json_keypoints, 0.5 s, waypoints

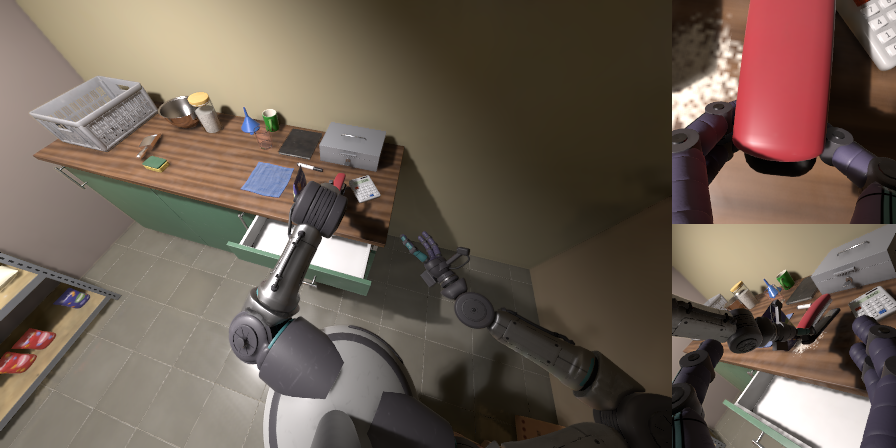R 343 22 1066, 53 85 -5, 71 -48 -52, 64, tips 0 -37 99, 8 39 99, -8 39 99. L 461 317 881, 63 23 -74, 34 -94 0, 23, tips 0 16 95, 8 -18 97, -8 -18 96. Camera 40 38 1505, 46 29 -84, 54 -84 0
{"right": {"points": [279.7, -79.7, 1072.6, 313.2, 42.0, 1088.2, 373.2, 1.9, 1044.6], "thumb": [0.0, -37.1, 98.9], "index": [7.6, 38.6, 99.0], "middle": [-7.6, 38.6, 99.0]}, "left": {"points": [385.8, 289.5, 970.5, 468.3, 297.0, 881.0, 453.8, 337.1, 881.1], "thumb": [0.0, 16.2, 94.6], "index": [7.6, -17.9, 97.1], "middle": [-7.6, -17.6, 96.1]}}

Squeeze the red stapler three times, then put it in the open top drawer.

{"right": {"points": [296.5, -26.0, 1009.9, 340.2, 90.9, 1046.8, 392.2, 52.3, 969.3], "thumb": [0.0, -46.3, 96.1], "index": [7.6, 46.0, 96.4], "middle": [-7.6, 46.0, 96.4]}, "left": {"points": [337.7, 300.6, 970.7, 417.7, 285.5, 881.5, 418.2, 313.3, 881.5], "thumb": [0.0, -15.4, 72.8], "index": [7.6, 12.0, 80.1], "middle": [-7.6, 12.3, 81.2]}}
